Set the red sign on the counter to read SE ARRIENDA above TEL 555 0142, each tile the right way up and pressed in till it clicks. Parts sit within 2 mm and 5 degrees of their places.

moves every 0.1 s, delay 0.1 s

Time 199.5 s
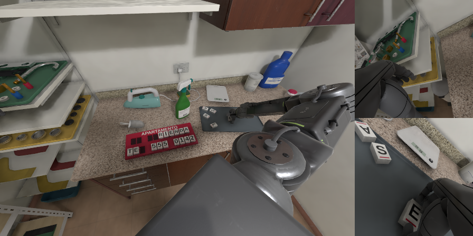C548 R588651385500600500514500599023t514514590i514563591m505536561r492534555l482533549e601553313 L387558296500600500567500426081t513510603i518411604m503410605r489410602l476412586e391514203 E459548

Rt501516496i502485495m500500497r500500498l501500498
Rr500500498l500500498
R500495499m500500497r500500498l500500498
R500487499r500500498l500500498
R495480497
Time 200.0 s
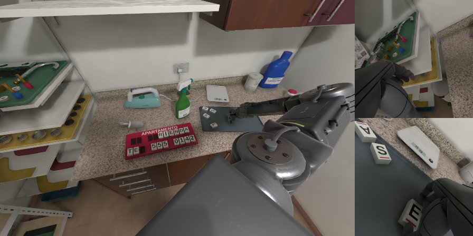C548 R588651385499600500514500599022t513515591i514563591m505537556r492534551l482533546e601553312 L387558296500600500567500426081t513510603i518411604m503410605r489410602l476412586e391514203 E459548

R486477494501499499500m500500498r500500498l500501498
R470479489501498500500e507497488
R454482485500496500500e505500491
R439487482500495500500m500501499r500501499l500501499
R430493479500494500500
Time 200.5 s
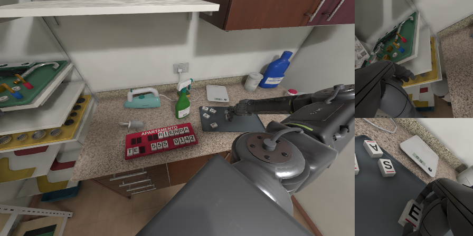C548 R580643383500600500512500599022t513515591i514563591m505537554r492534549l482534543e604551308 L387557296500600500567500426081t513510603i518411604m503410605r489410602l476412586e391514203 E459548

R425497478500494500500
R424499477500494500500
R423499476500494500500r499501499
R423499476500494501500
R423499476500494501500
